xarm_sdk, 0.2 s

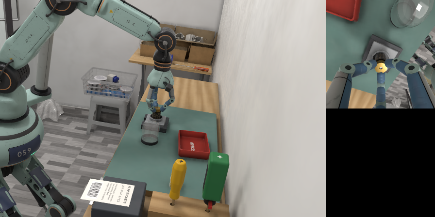R 469 239 98, 1 0 -100, -95 -31 -1, 20, tips 0 -18 146, 16 9 146, -15 10 146. Base. Camera 980 -694 606, -42 80 -43, 85 51 12
arm.set_servo_cartesian([468.6, 239.5, 97.7, -179.7, -0.1, -71.8])
arm.set_gripper_position(122)
arm.move_thumb(0.0, -17.7, 145.5)
arm.move_index(16.4, 8.9, 146.0)
arm.move_middle(-15.4, 9.8, 145.7)
base.move(0.0, 0.0, 0.0)

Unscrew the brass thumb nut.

arm.set_servo_cartesian([467.7, 239.5, 98.6, -179.7, -0.1, -71.7])
arm.set_gripper_position(32)
arm.move_thumb(0.0, -12.1, 143.0)
arm.move_index(8.4, 4.9, 142.0)
arm.move_middle(-7.4, 5.8, 141.7)
base.move(-0.2, -0.1, 0.0)
